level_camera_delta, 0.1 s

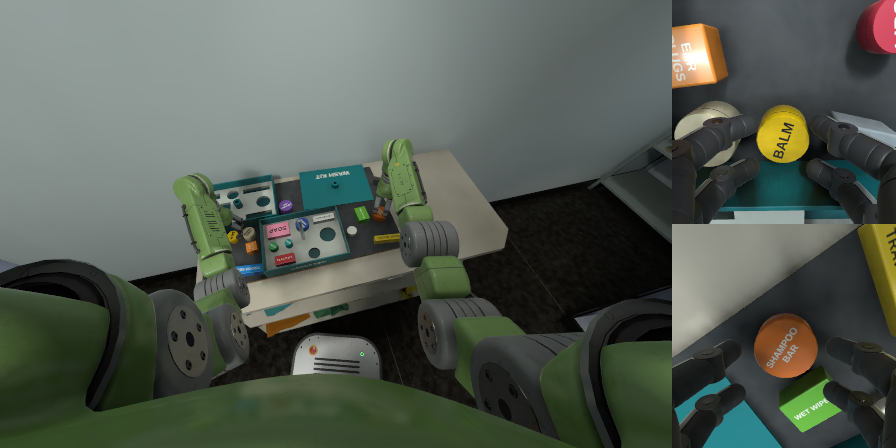R 180 702 517, 0 100 0, -32 0 -95, 59, tips 18 -38 147, 18 38 146, -18 38 146, -18 -38 146. L -392 732 407, 0 100 0, -98 0 -20, 36, tips 19 26 147, 18 -26 147, -18 -26 147, -18 25 146. Base. Camera 788, 0 85 52, 100 0 0

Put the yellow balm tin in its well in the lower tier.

R500500500500500500501t500500500i500501500m500500500r500500500 L500511500500500500491t500494500i500505500m500505500r500495500 B500500500
